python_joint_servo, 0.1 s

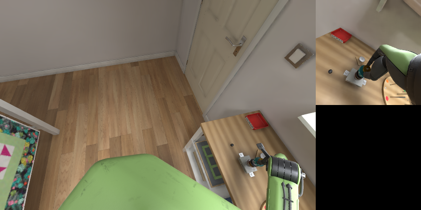R joints -8 29 113 -80 59, 429 -352 136, 4 4 -100, 69 -73 0, 11, tips 14 28 124, 15 64 125, 7 44 68, -10 40 60. Torso joints 870. Base. Camera 109 34 789, 44 26 -86, 51 -86 0
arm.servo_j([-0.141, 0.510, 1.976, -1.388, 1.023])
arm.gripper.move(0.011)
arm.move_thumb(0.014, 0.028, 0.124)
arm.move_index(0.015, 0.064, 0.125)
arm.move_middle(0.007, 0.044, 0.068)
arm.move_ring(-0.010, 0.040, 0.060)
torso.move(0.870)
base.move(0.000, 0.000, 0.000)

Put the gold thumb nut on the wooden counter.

arm.servo_j([-0.133, 0.516, 1.995, -1.420, 1.025])
arm.gripper.move(0.000)
arm.move_thumb(0.016, 0.038, 0.121)
arm.move_index(0.016, 0.054, 0.122)
arm.move_middle(0.007, 0.044, 0.065)
arm.move_ring(-0.010, 0.041, 0.057)
